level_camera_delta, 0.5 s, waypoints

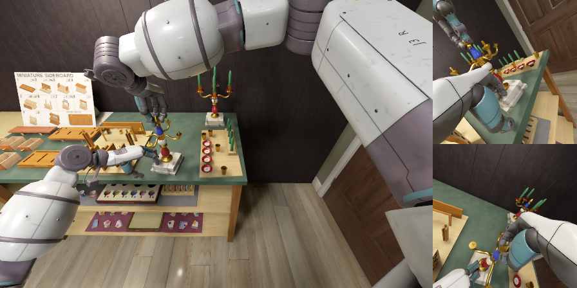R -228 317 531, -2 100 -1, 30 1 95, 14, tips 21 40 153, 34 74 154, 8 75 153. L -296 522 474, 25 93 25, -69 36 -63, 61, tips 22 -17 153, 30 -99 155, 6 -99 154. Base. Head -24 40. Camera 565, 0 63 77, 100 0 0

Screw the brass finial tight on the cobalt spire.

R498502501499561498486t504522493i498490497m500492497 L500517500495500502497t500501500i500500500m500506501
